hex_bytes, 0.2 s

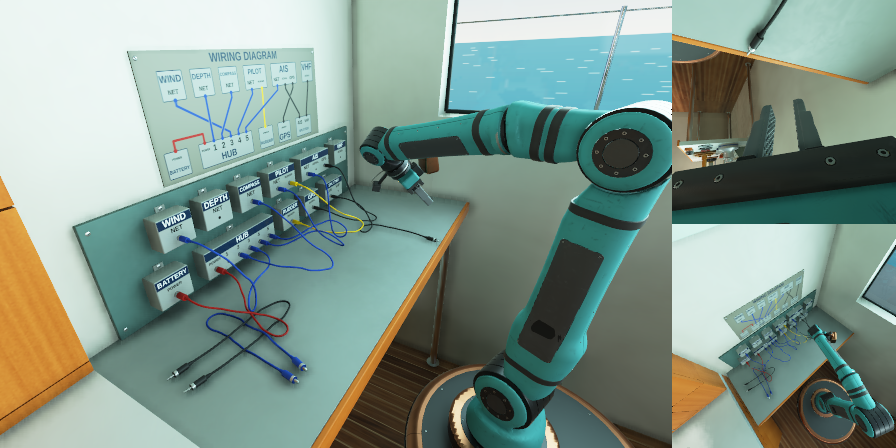R 253 400 967, 65 75 10, -14 -1 99, 23. Camera 531, -2 44 90, 100 4 0

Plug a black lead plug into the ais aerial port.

88C8168699AB82A9C8CB2
